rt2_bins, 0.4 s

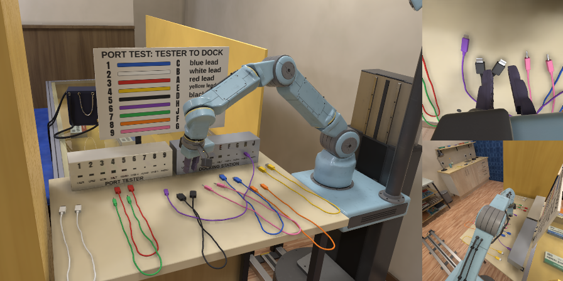R 684 17 87, 9 -19 -98, -95 -33 -2, 21. Base. Camera 1057 973 599, -39 -84 -38, -91 41 5

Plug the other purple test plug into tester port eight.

0 176 143 125 128 131 140 181 128 128 128
